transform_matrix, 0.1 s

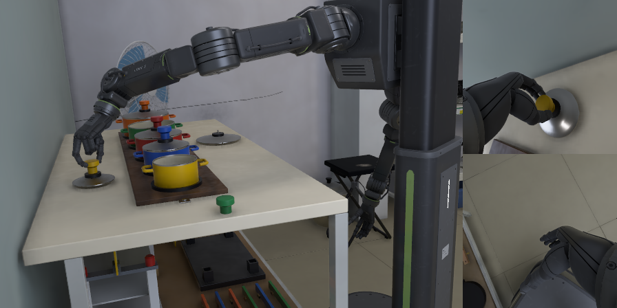R 276 -276 441, 27 72 -63, 10 -68 -73, 81, tips 13 -10 103, 18 89 104, 3 90 105, -11 90 102, -24 88 86. L 446 682 908, 0 0 -100, 2 -100 0, 28, tips 14 -18 104, 20 -58 105, 5 -59 105, -8 -33 51, -18 -33 46. Base. Camera -590 1228 1177, 69 -69 -24, -72 -70 -6
right matrix: 0.959 0.097 0.268 0.276 -0.134 -0.676 0.725 -0.276 0.252 -0.730 -0.635 0.441; gripper: 0.081; thumb: 0.013 -0.010 0.103; index: 0.018 0.089 0.104; middle: 0.003 0.090 0.105; ring: -0.011 0.090 0.102; little: -0.024 0.088 0.086
left matrix: 1.000 0.021 -0.004 0.446 0.021 -1.000 0.003 0.682 -0.004 -0.003 -1.000 0.908; gripper: 0.028; thumb: 0.014 -0.018 0.104; index: 0.020 -0.058 0.105; middle: 0.005 -0.059 0.105; ring: -0.008 -0.033 0.051; little: -0.018 -0.033 0.046
base: 0.000 0.000 0.000

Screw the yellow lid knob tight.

right matrix: 0.958 0.098 0.268 0.276 -0.134 -0.676 0.725 -0.276 0.252 -0.730 -0.635 0.441
left matrix: 0.904 -0.428 -0.004 0.447 -0.428 -0.904 0.003 0.682 -0.005 -0.001 -1.000 0.905; gripper: 0.013; thumb: 0.014 -0.042 0.097; index: 0.019 -0.047 0.102; middle: 0.005 -0.047 0.101; ring: -0.008 -0.034 0.049; little: -0.018 -0.034 0.044
